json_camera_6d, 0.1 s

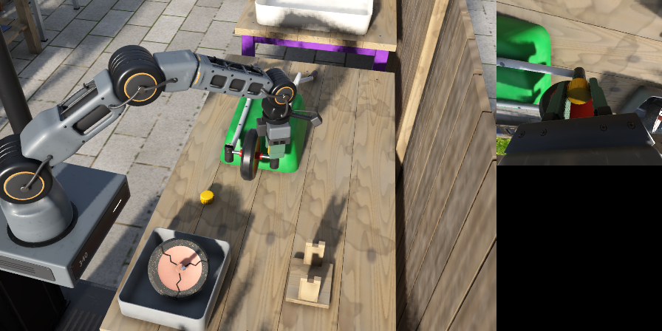R 69 -45 1325, 0 73 68, 17 67 -72, 34. Camera 1026, 1 -74 -68
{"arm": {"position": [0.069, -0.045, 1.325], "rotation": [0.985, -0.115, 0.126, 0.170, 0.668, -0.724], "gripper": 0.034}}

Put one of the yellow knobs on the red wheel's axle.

{"arm": {"position": [0.069, -0.044, 1.327], "rotation": [0.985, -0.116, 0.125, 0.170, 0.669, -0.724], "gripper": 0.024}}
